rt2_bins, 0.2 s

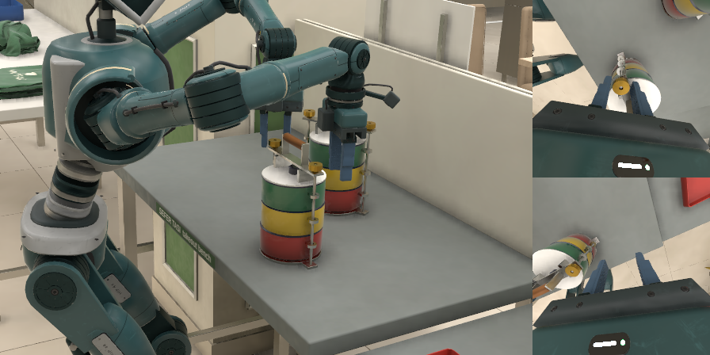R 452 -302 1072, -1 -1 -100, 12 -99 0, 50. L 372 -48 1042, 0 -1 -100, 97 -25 1, 34. Base. Camera 101 -1680 1584, 14 92 -35, 99 -14 3

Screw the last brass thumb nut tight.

0 128 128 128 128 128 128 140 128 128 128 129 128 128 255 128 128 128
